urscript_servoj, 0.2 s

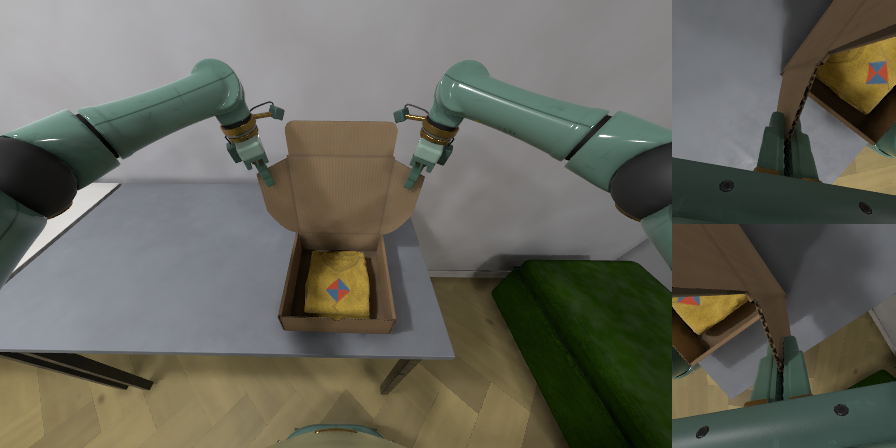R joints 98 30 -87 68 128 -103 4, 596 -183 301, 8 17 -98, 91 -40 0, 3. L joints 98 27 -86 64 129 -103 1, 605 167 302, 8 -20 -98, -93 -38 0, 3. Torso joints 381. Base. Head 0 45. Camera 133 0 620, 71 0 -71, 0 -100 0
servoj([1.7160, 0.5242, -1.5201, 1.1872, 2.2388, -1.8029, 0.0751]) # right
rq_move(248) # right
servoj([1.7104, 0.4735, -1.5070, 1.1198, 2.2440, -1.7907, 0.0247]) # left
rq_move(247) # left
set_torso([0.381])
set_base([0.000, 0.000, 0.0000])
set_head([-0.0008, 0.7857])

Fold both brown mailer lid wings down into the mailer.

servoj([1.7341, 0.5565, -1.5492, 1.2802, 2.2051, -1.7559, 0.2434]) # right
rq_move(243) # right
servoj([1.7279, 0.5049, -1.5373, 1.2102, 2.2173, -1.7470, 0.1934]) # left
rq_move(243) # left
set_head([0.0003, 0.7852])
